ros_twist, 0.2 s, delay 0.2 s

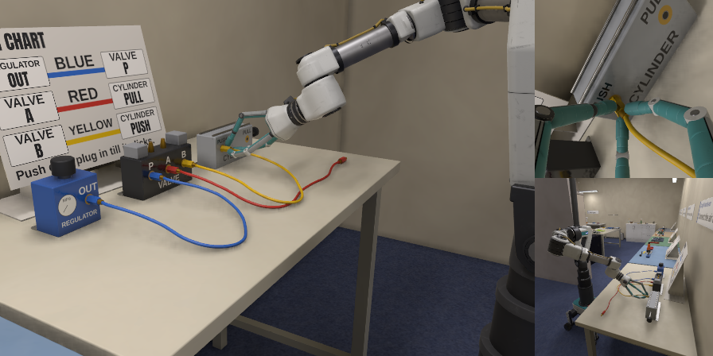R 772 -157 52, 83 17 -53, -52 -10 -85, 10, tips 0 -16 199, 9 3 197, -9 3 197. Base. Camera -114 733 392, 62 -72 -31, -75 -66 1

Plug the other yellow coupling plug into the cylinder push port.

twist: {linear: {x: -0.002, y: 0.000, z: 0.002}, angular: {x: 0.00, y: 0.00, z: 0.00}}
gripper: {position: 0.033}
thumb: {thumb_x: 0.000, thumb_y: -0.005, thumb_z: 0.000}
index: {index_x: 0.012, index_y: 0.009, index_z: 0.001}
middle: {middle_x: -0.012, middle_y: 0.009, middle_z: 0.001}
cmd_vel: {linear: {x: 0.000, y: 0.000}, angular: {z: 0.00}}
